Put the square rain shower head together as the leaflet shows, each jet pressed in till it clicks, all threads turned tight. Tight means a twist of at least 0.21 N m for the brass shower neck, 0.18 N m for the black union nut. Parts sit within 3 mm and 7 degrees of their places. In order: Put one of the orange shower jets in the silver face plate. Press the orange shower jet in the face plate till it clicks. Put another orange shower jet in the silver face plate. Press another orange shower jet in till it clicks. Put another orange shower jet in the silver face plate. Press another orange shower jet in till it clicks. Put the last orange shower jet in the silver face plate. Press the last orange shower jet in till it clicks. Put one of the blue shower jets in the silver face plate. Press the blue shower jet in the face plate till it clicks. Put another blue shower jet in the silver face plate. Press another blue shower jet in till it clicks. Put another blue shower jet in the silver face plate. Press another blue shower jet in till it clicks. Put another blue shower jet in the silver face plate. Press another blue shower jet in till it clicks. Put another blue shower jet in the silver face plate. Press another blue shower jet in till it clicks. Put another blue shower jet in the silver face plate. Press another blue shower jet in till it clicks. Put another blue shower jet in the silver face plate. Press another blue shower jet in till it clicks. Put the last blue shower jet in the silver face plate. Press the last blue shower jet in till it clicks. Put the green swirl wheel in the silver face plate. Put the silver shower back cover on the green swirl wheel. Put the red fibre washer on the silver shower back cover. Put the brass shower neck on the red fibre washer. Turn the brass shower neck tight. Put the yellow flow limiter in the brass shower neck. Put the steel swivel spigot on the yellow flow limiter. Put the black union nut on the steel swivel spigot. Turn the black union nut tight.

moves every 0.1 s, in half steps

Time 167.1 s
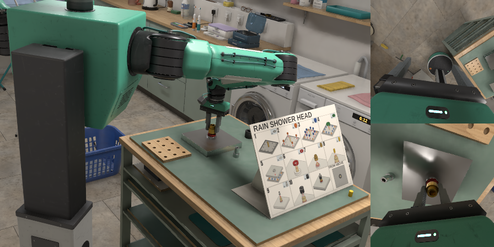C525 R542696663500600499415500552031e583603588 L398614711500600501597500474110e319571660

R500498498500590500500e497504505
R500498498500610500500
R500498498500612500500
R500498498500614500500
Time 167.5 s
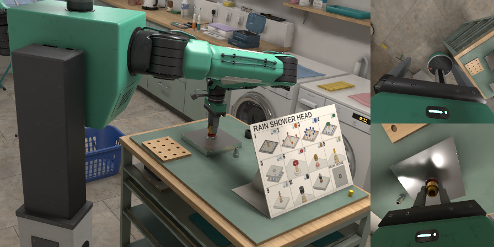C525 R542696663500600500471500596031e583605588 L398614711500600501597500474110e319571660

R499498496500612500500
R499498496500614500500
R499498496500614500500e497504505
R499498496498612500500
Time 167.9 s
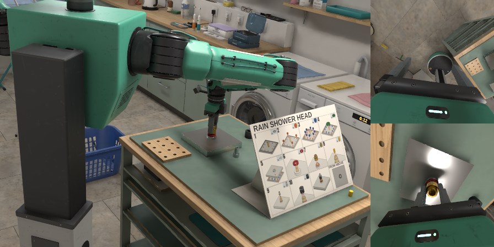C525 R542696663500600500551500586031e584607587 L398614711500600501597500474110e319571660

R499498496498612500500
R499498496500612500500
R499498496498614500500
R499498496498614500500
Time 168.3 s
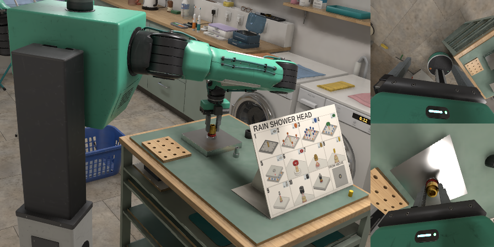C525 R542696663500600500598500522031e583609586 L398614711500600501597500474110e319571660

R499498496500612500500e497508503
R499498496500612500500
R499498496500612500500
R499498496500614500500
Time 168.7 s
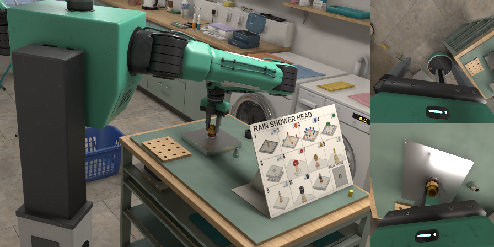C525 R542696663501600500583499444031e583611585 L398614711500600501597500474110e319571660

R499498496500614502500
R499498496500612502500e497508503
R497498497500612500500
R497498497500614500500
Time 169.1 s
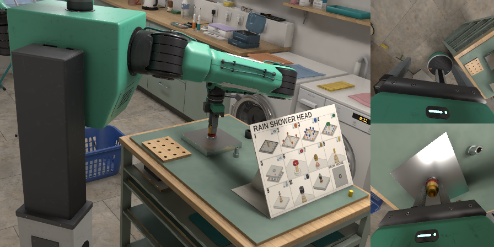C525 R542696663500600500514500401031e583613584 L398614711500600501597500474110e319571660

R497498497500614500500
R499498496500612500500
R499498496500602502500e496510501
R499498496500564500500
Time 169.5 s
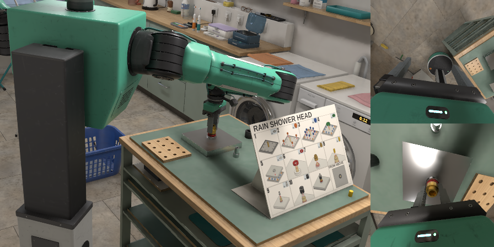C525 R542696663500600500439500421031e583616583 L398614711500600501597500474110e319571660

hold
hold
R499498496500500500510
R499498496500500500509
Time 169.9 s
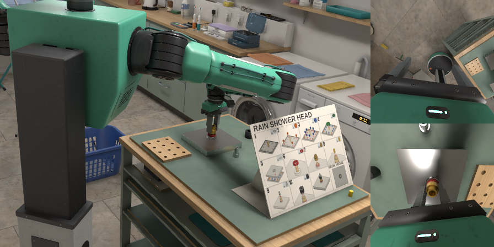C525 R542696663500600500431500428032e583616583 L398614711500600501597500474110e319571660

hold
R498498498500498500500
hold
R500498500500470500500
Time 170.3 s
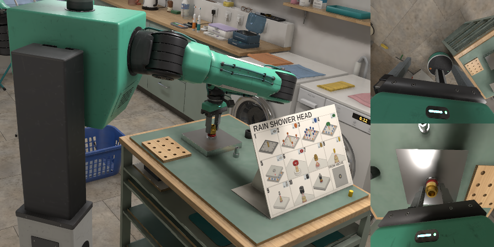C525 R541696663500600499431500427040e583616583 L398614711500600501597500474110e319571660

R500498498500426500500
R500498498500398500500
R500498498500388500500
R500498498500388500500e500486510
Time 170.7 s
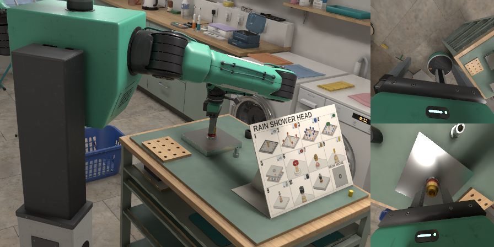C525 R542696663500600499479499402040e583614584 L398614711500600501597500474110e319571660

R500498498502388500500
R500496498502388500500
R499498496500386500500
R500498498500386500500e498488511
